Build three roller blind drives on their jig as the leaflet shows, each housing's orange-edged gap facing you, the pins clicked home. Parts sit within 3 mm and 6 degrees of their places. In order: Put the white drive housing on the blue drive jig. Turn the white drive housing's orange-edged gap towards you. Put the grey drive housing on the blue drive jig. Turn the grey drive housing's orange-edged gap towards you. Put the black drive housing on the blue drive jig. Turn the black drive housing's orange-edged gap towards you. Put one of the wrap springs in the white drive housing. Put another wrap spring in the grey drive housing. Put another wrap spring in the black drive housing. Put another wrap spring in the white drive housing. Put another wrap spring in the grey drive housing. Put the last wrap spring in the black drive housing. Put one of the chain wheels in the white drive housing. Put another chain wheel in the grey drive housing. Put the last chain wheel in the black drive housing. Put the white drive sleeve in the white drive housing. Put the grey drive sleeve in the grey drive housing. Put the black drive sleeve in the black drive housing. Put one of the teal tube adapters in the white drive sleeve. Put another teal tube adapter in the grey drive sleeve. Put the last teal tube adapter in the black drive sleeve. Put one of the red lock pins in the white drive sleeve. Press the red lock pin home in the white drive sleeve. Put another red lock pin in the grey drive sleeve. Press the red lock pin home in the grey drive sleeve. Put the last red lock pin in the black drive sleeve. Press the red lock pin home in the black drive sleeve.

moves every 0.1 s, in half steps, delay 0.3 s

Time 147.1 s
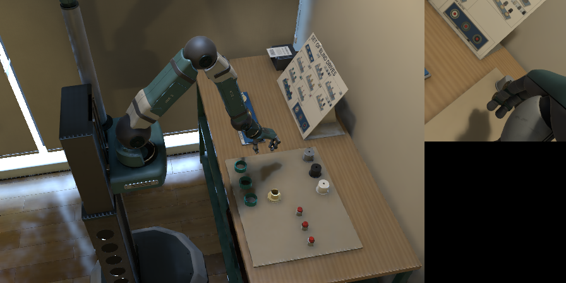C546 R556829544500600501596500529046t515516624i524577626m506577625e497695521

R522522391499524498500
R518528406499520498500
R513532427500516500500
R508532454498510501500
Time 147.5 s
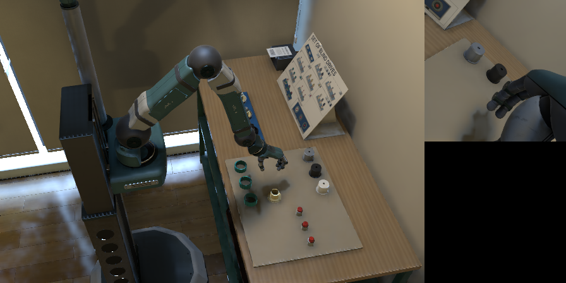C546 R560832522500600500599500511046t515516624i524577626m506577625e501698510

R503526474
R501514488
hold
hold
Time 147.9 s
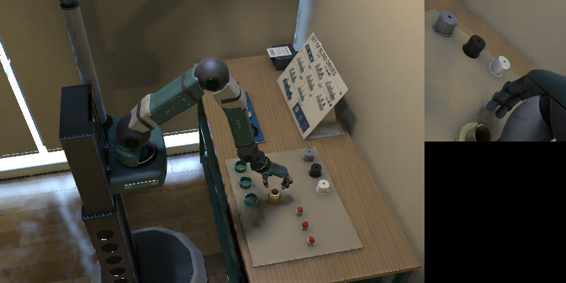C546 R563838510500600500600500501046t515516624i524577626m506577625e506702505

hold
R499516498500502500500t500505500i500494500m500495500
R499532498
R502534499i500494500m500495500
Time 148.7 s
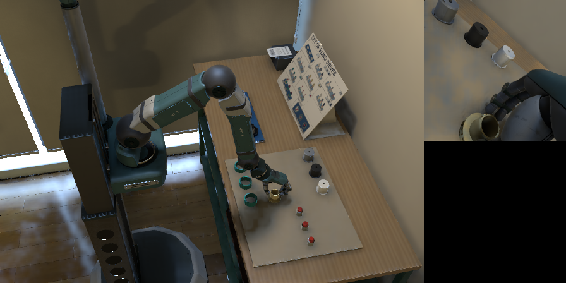C546 R563845508500600500600500500034t515521624i524570626m506571625e510708505

R498500501500500500500t500499500i499498499m500495500
Rt500501500i499497499m500499500
Rt501507499i499496499m500499499
Rt501513497i499494498m500498498
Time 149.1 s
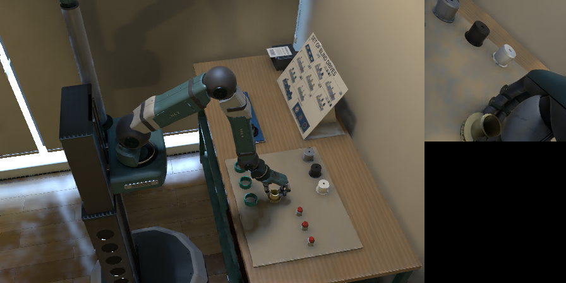C546 R563845508500600500600500500028t515523625i524565626m506566626e510708505

Rt501511498i499495499
R500492500t501511498i499494499m500496499
R500480500i499493498
R499460507500498500500m500495499
R496446520500496500500
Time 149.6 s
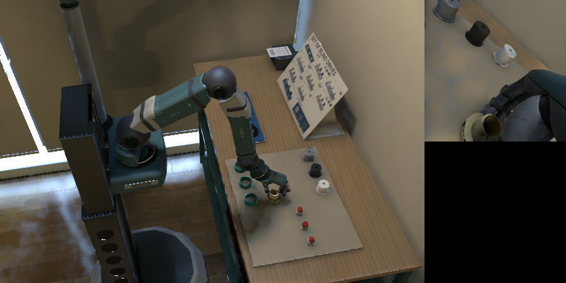C546 R562845509500600500600500500026t515524624i524565626m506566625e510708505

R490440547500488500500t501511497
R486442576500482500500t501512497
R483454596500478500500
R482466605500476500500t502513497i499492498m500495498
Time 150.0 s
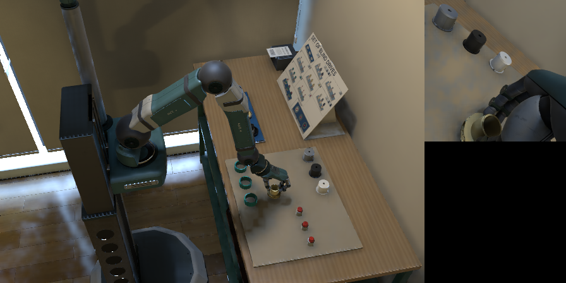C546 R562837511500600500600500502026t515524624i524564625m506566625e503699507

R480478608500474500500t502514497
R479486611501474502500
R476494614501474502500
R479496615502474499500
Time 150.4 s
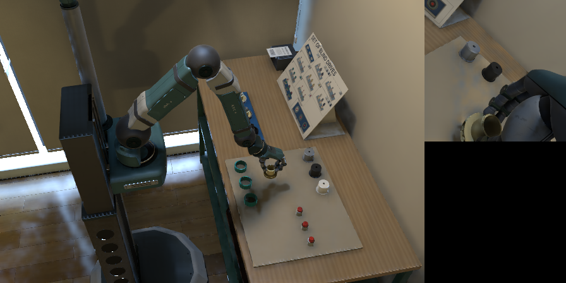C546 R558828530500600500598500519025t515524624i524564626m506566625e496694516

R479498615502476499500
R477500616501476502500
R476502614501476502500
R476504614502476499500
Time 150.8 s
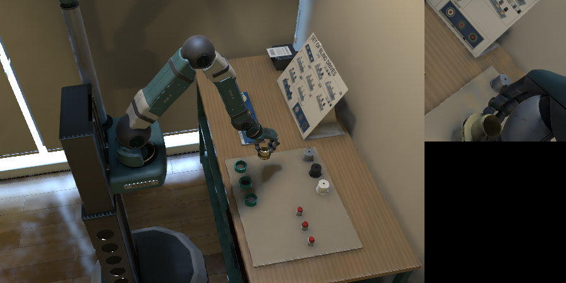C546 R554826553500600500593500537025t515525624i525564626m506566625e493694527

R478504613502478499500
R477508612500478500500
R479510597500482500500
R482512580502486499500
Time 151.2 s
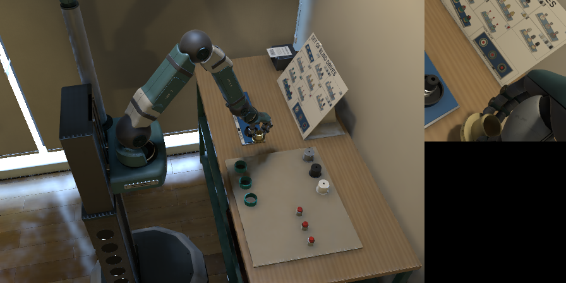C546 R550827576500600500585500552025t515525624i525564626m506566625e491697537

R487514555502490499500
R492516533
R496510515
hold
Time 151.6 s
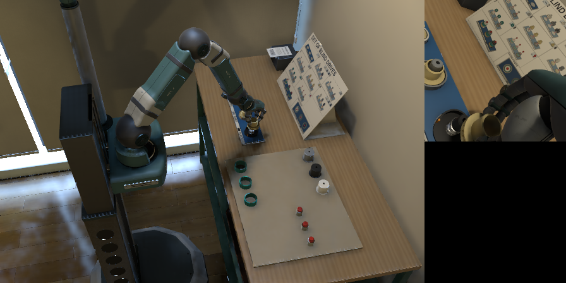C546 R546829594500600500578500562025t515525624i525564626m506566625e490701545

hold
hold
R501504502500500500500
R503510501
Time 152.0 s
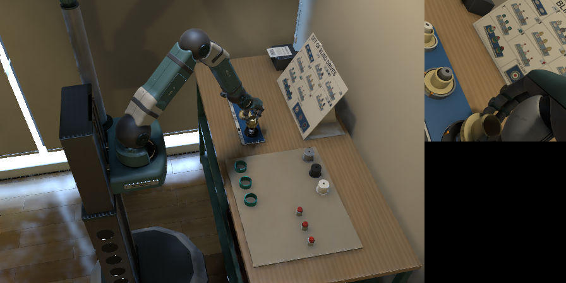C546 R546831597500600500577500564025t515525624i525564626m506566625e491703546

R503516501
R500518500
R499528498
R499538498
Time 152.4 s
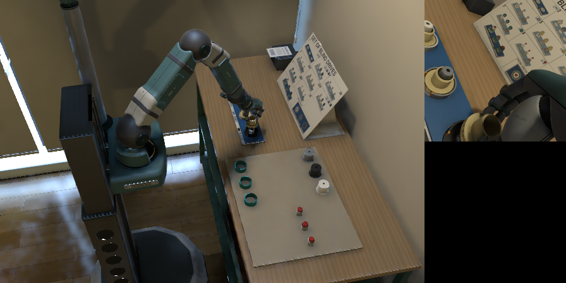C546 R546833597500600500577500564025t515525624i525564626m506566625e492704547

R500542500
R500542500
R500530500
R500516500
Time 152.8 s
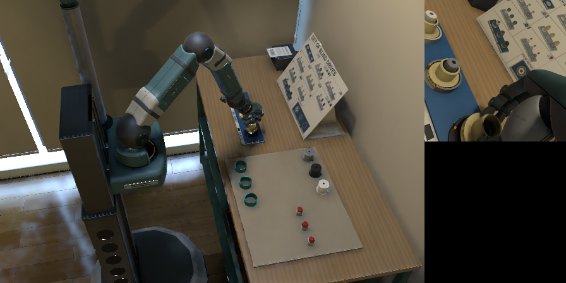C546 R546840597500600500577500564025t515525624i525564626m506566625e494709550

hold
hold
R500500500
hold
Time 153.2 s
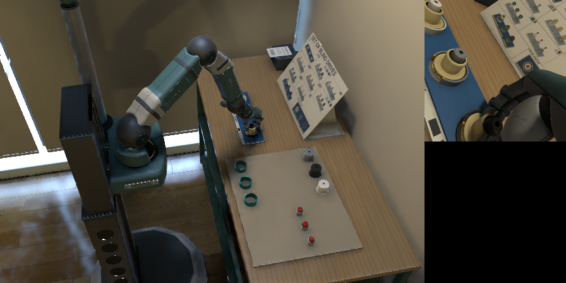C546 R546844597500600500577500564025t515525624i525564626m506566625e496712551

Rt502510498i499494499m500496499
R500498500t501504500i500498500m500499500
R500496500t500499500i500501500m500501500
R500492500t500497500i500503500m500503500
R499484498t500495500i500505500m500505500
R499470498t500485499i500514499m500516499
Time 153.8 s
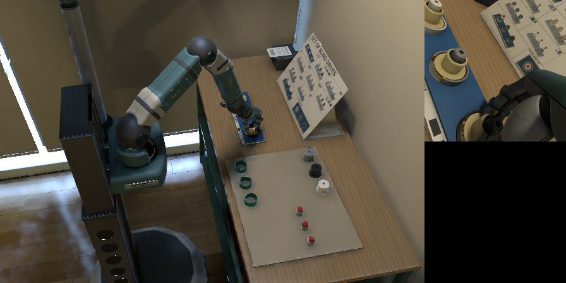C546 R546844597500600500577500564027t515524625i525565626m506566625e496712551

R504460494t500490500i499515499m500513500
R522464473500506500500t500494500i499511499
R545474447500514500500i499504500
R563484424500520500500
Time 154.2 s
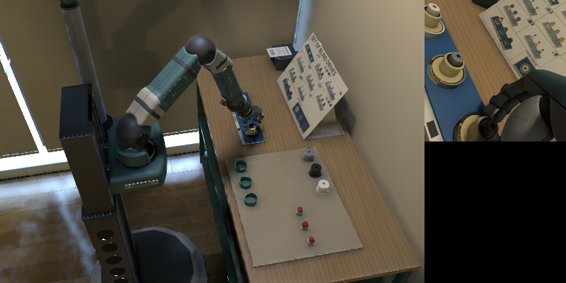C546 R546840597500600500577500564047t515514624i525575626m506577625e494708549

R569492414500522500500
R572496411500522500500
R575496407500522500500
R574498406500522500500
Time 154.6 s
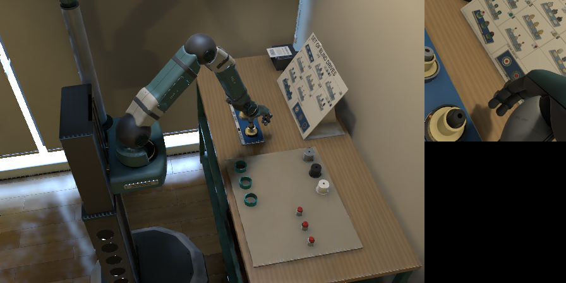C546 R555835585500600500584500555055t515511624i524582625m506582625e498706541

R574498406500522500500
R574500406500522500500
R575500407500520500500
R574500406500520500500
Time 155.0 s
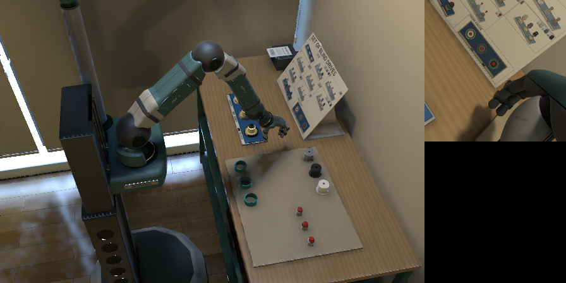C546 R570834567500600500591500541055t515511624i524582625m506582625e504707532

R574500406499520498500
R572502406499518498500
R573504408500518500500
R573504408500518500500
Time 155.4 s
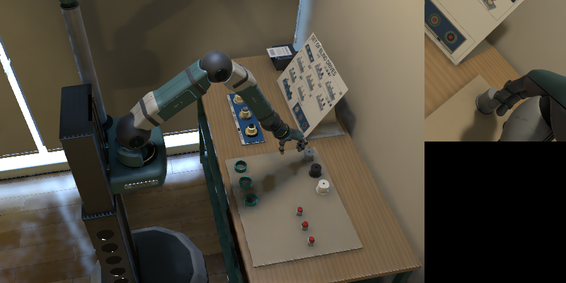C546 R586834549499600500597501526055t515511624i524582625m506582625e509711522

R571506409499516498500
R562510418499514498500
R550512435499512498500
R533514455500508500500
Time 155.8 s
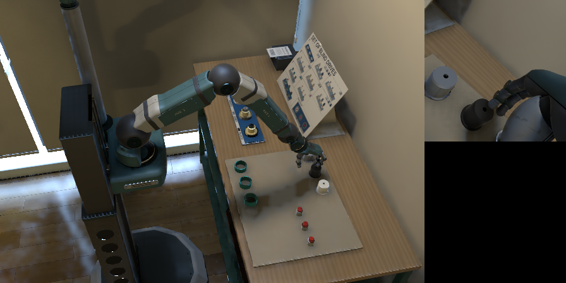C546 R601835530499600500599501513055t515511624i524582625m506582625e515718513

R520514472
R507510488499502498500
hold
R499500498
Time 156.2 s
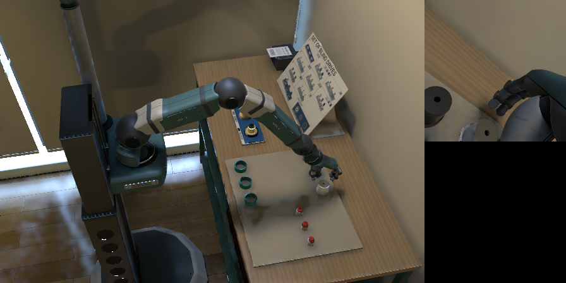C546 R610838518499600500600501506055t515511624i524582625m506582625e519724509

hold
R500502500t500506500i500495500m500495500
R499516498
R499530498i500495500m500495500
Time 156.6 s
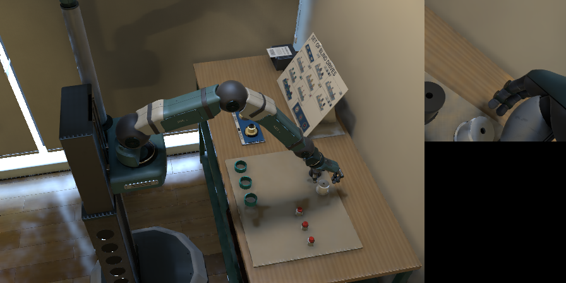C546 R611838517500600500600500505055t515511624i524582625m506582625e519725509

R499532498t500504500i500495500m500495500
R500522500t500504500i500495500m500495500
R500512500t500504500i500495500m500495500
Rt500504500i500495500m500495500
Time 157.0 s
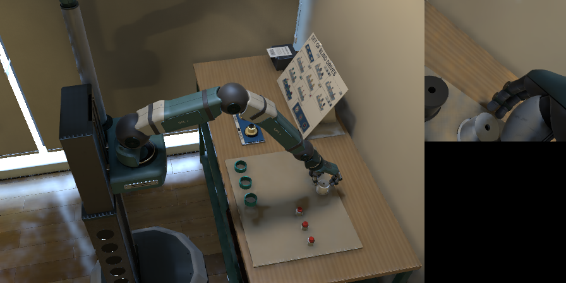C546 R611843517500600500600500505043t515517624i524576625m506575625e520728509

Rt500499500i500498500m500501500
Rt500505499m500498499
Rt501510498i499496499m500496498
Rt501514497i499494498m500494498
hold
R500498500t501513498i499493499m500493499
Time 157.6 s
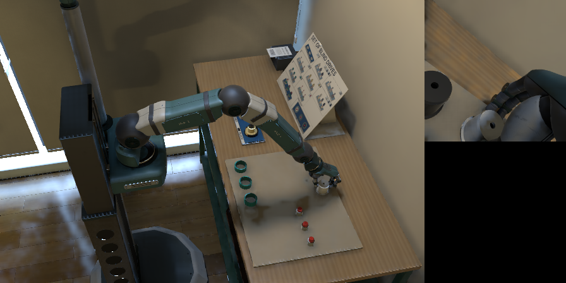C546 R611845517500600500600500505036t515521624i524571625m506572625e520729509

R500490500
R498480501
R495462509500498500500
R488446521500496500500
R474438546500492500500
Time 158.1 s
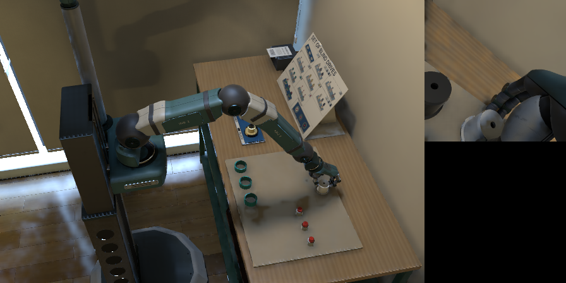C546 R611843517500600500600500505035t515521624i524571626m506571625e520727509

R459442571501488502500
R450454589501484502500
R447466595500482500500
R444476599500482500500
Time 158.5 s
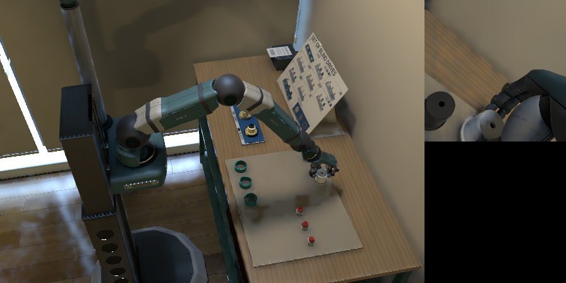C546 R606831526500600500599500511035t515521624i524571626m506571625e515717512

R445482601501480502500
R444488603501480502500
R444492603501480502500
R443494606501480502500
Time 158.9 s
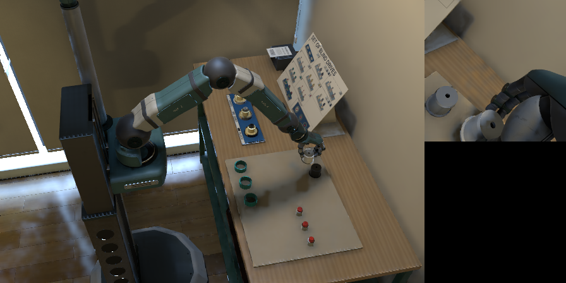C546 R594825546501600500597500524035t515521624i524571626m506571625e508709521

R442496604500480500500
R442498604500478500500
R442500604500478500500
R444500603500480500500
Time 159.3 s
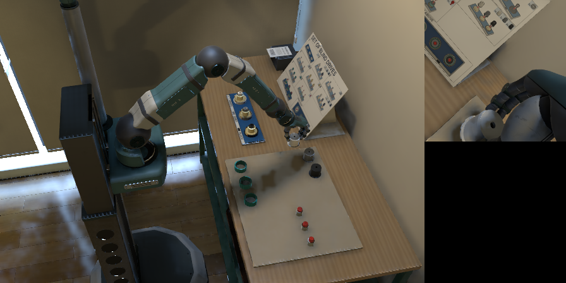C546 R583824567500600500593500538035t515521624i524571626m506571625e503706530

R442500604501480502500
R442500604501480502500
R442500604500478500500
R441500603500478500500
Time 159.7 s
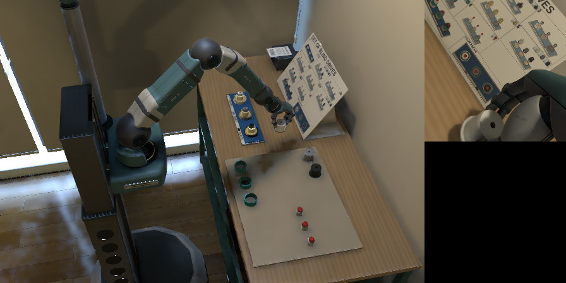C546 R571824587500600500586500552035t515521624i524571626m506571625e498705539

R441500603502480499500
R440502603502480499500
R440502605500480500500
R441504603501480502500
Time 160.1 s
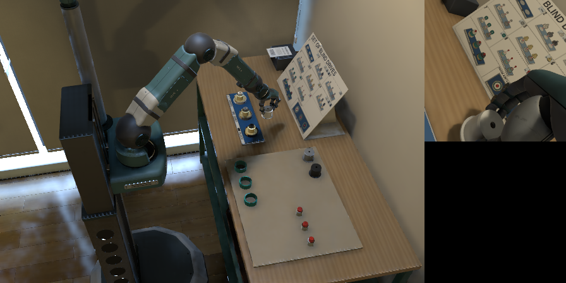C546 R560824608500600500577500564035t515521624i524571626m506571625e493707549

R441504603501482502500
R441506603502482499500
R442510600502482499500
R449514586500484500500
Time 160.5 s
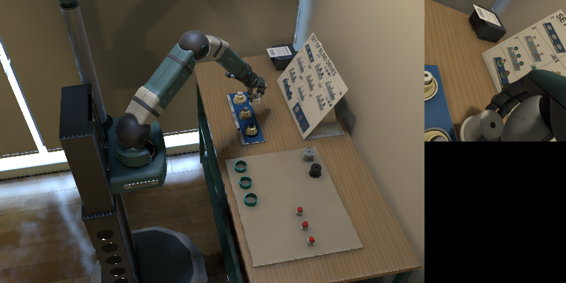C546 R548825630500600499567501574035t515521624i524571626m506571625e488712558

R459514570500488500500
R472516547502492499500
R483516529
hold
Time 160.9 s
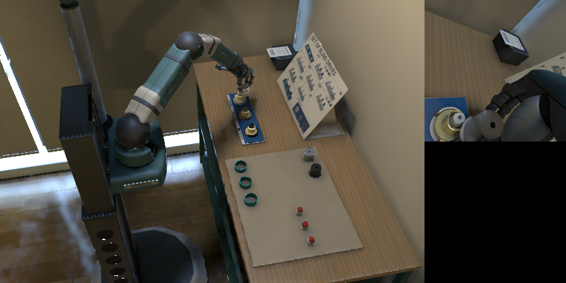C546 R538828647500600499558501582035t515521624i524571626m506571625e484719567

R497502504
R498500501500500500500
hold
hold
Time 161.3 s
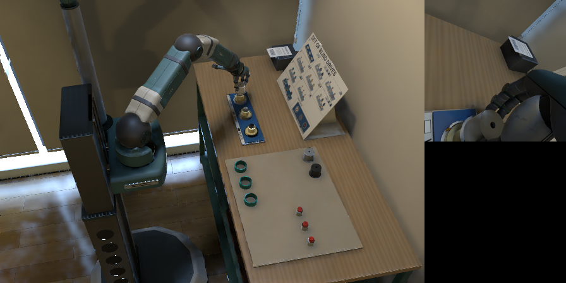C546 R536830651500600500557500582035t515521624i524571626m506571625e484722569

R501504497
R501508497t500513498i500494499
R502514499
R502518499
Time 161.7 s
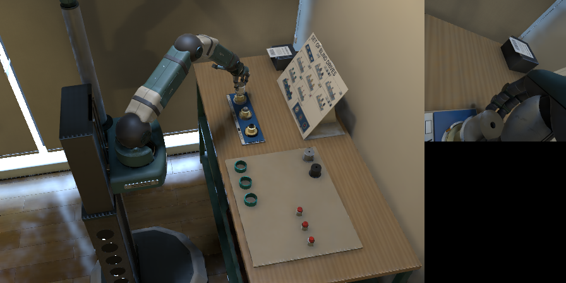C546 R536830651500600500556500583035t515521624i524571626m506571625e484722569

R500524500
R500526500
R500528500
R499530498
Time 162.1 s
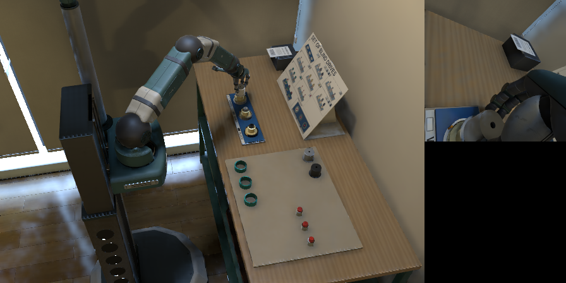C546 R536834651500600500556500583035t515521625i524571626m507571626e484724570

R499522498
R500514500
hold
hold
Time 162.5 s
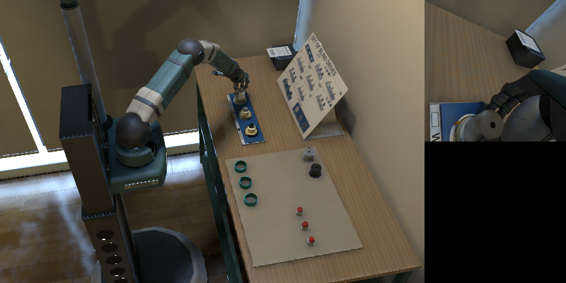C546 R536840651500600500556500583035t515521625i524571626m507571626e485728571

hold
Rt501510498i499495499m500495498
R499496498t500503500i500498500m500498500
R499490498t500499500i500501500m500501500
R500484500t500497500i500503500m500503500
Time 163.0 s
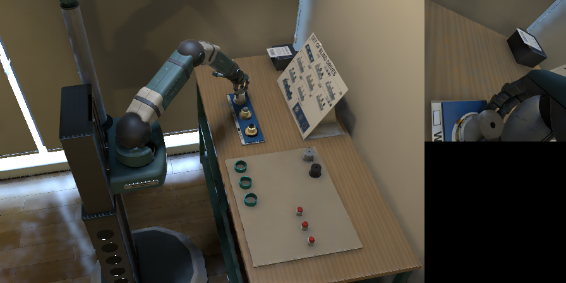C546 R536841651500600500556500583035t515521625i524571626m507571626e485729571

R500480500t500495500i500505500m500505500
R503476496t500490500i500511500m500511500
R513460480500504500500t500493500i500508500m500508500
R528448462500508500500t501497500
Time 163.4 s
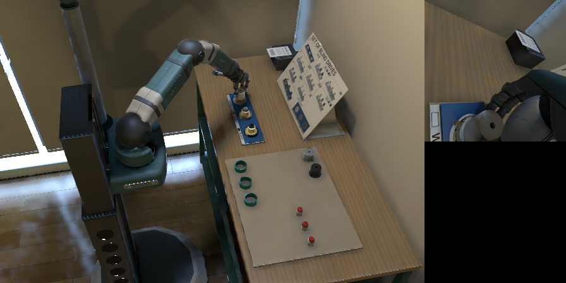C546 R536838651500600500556500583042t515517625i524574626m507574626e485727570

R545450438500512500500
R558464422500516500500i499500500
R565476414500518500500
R566484412498518501500
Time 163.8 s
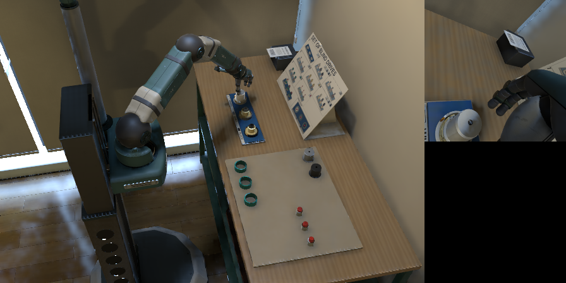C546 R541829644500600500561500580056t515511625i524582626m507582626e486718565

R565488410498518501500
R567492409498518501500
R568494408500518500500
R568496408500518500500
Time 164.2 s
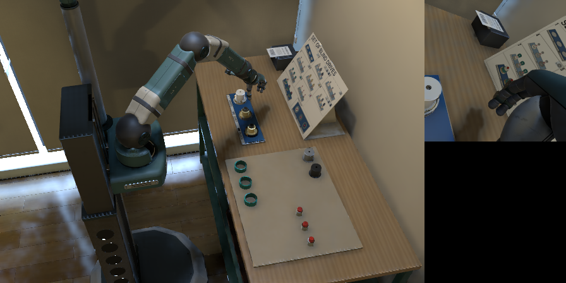C546 R554825626500600500570500571055t515512625i524582626m507582626e491712556

R568498406500520500500
R568500406500520500500
R568502408500518500500
R567502409500518500500
